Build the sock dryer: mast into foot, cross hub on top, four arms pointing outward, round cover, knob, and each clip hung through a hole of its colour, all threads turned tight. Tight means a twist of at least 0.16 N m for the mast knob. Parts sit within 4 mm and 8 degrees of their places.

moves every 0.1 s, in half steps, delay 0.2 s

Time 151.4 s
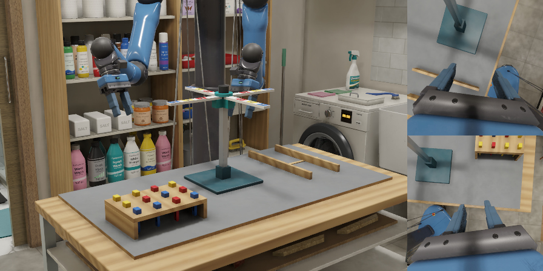C516 R436599681532588465434494425043e435578772 L533609720478592468432509573084e554594808

R410542538497514492500
R409542537497514492500
R407542535498512493500
R407542535500510494500
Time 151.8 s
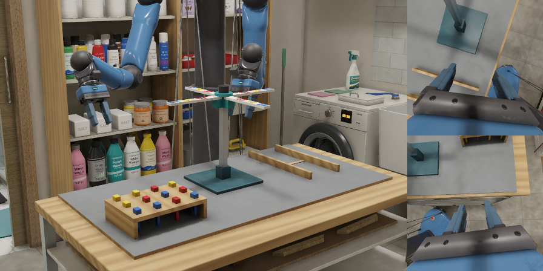C516 R418608688534585459427496432043e429583782 L533609720478592468432509573084e554594808

R409540534500510494500
R414538534500508497500
R425534533500506497500
R448526526
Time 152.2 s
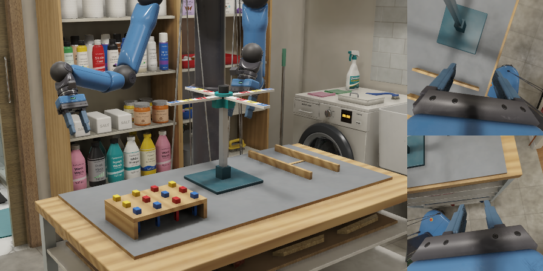C516 R398617696535582455421499438043e422583787 L533609720478592468432509573084e554594808

R468516517
R485506508
hold
hold
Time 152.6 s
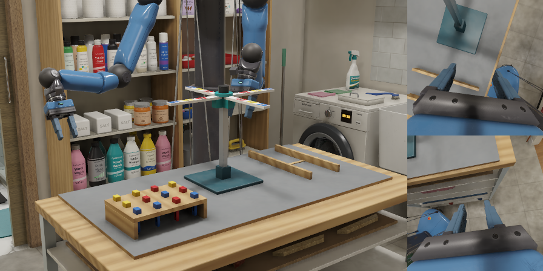C516 R385623702535582454420501440043e417583789 L533609720478592468432509573084e554594808

hold
hold
B500499501
B500496504
B500492509
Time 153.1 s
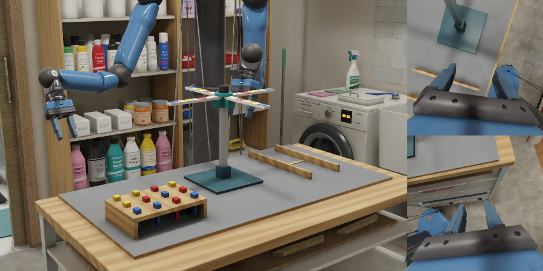C516 R385623702534582454420500440043e417582789 L533609720478592468432509573084e554594808

B500488514
B500484518
B501480523
B501477527
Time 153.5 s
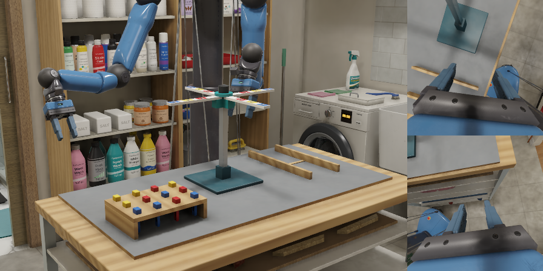C516 R386623700535582455421500439043e415582787 L533609721478592467431509572084e551594810

B501473531
B501469535
B501466540
B502463544
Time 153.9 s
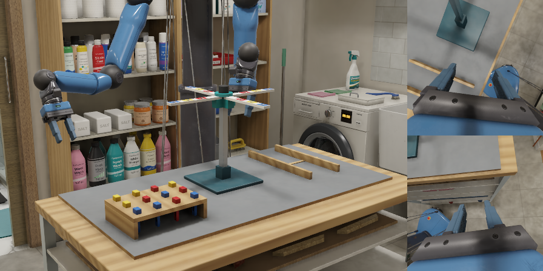C516 R387623693538582457426500433043e409582782 L532609725481592466426509566084e543594815

B502460547
B502456550
B502454553
B503452556
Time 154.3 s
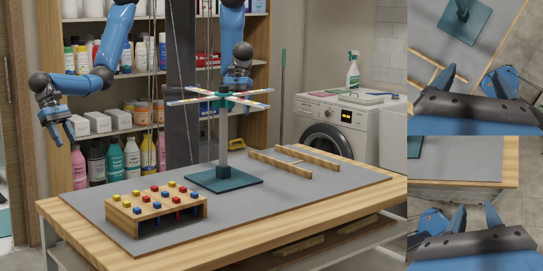C516 R390623680544582463436500423043e401582771 L529609732486592463417509555084e529594822

B504449559
B504447562
B503445564
B503444565
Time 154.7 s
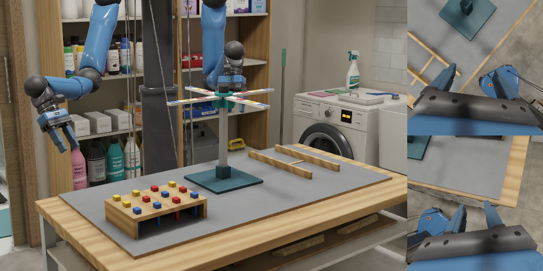C516 R397623664550582472450500413043e392582757 L525609740492592461409509540084e509594829

B504442566
R500500500 B504442568
B504441569
B504440570
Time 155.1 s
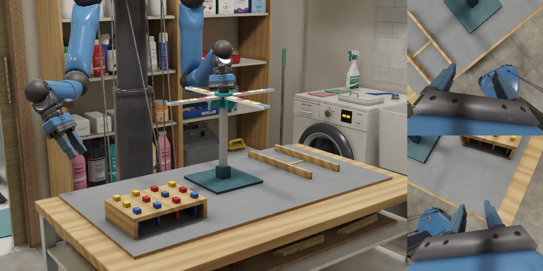C516 R407623650554582481466500406043e385582738 L519609747499592461403509523084e485594831

B505440570
B505440570
B504440569
B504440569
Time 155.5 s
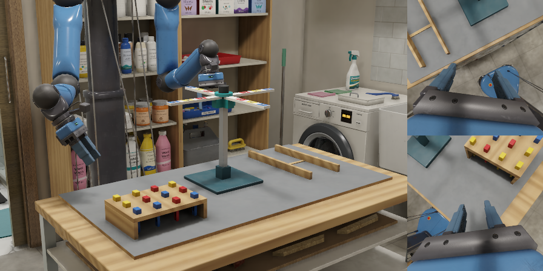C516 R423623634557582494489500401043e381582716 L510609755509592462400509500084e460594829

B504442568
B504443567
B503444565
B503446563
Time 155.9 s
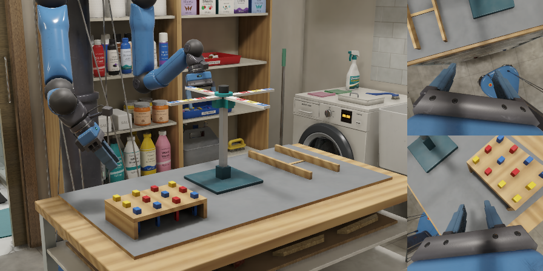C516 R441623623557582506511500401043e383582695 L500609759517592464403509479084e435594822

B503448561
B503450559
B503451556
B503454553
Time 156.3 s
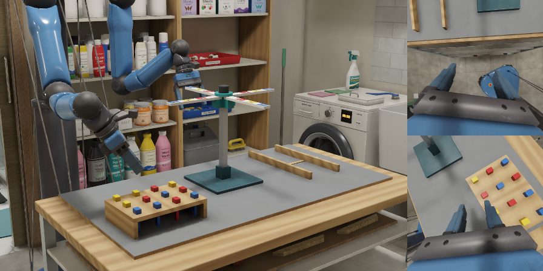C516 R457623617555582516528500404043e388582676 L492609762522592468408509462084e415594811

B502457550
B502461546
B502463542
B501466539
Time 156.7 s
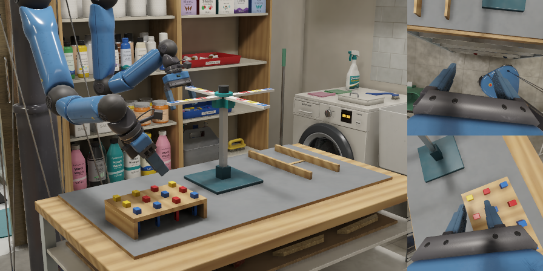C516 R475623614551582526545500411043e395582661 L482609762528592472417509446084e400594798

B501470535
B501474531
B501477526
B500481522
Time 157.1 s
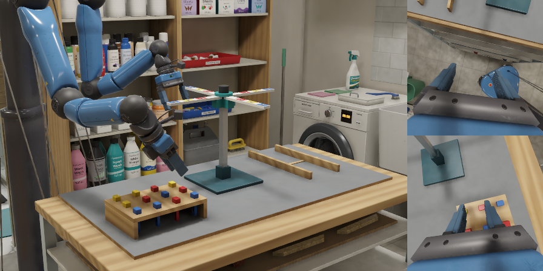C516 R487623614548582532556500417043e402582650 L476609762531592476424509436084e390594787

B500485518
B500489513
B500493508
B500497504
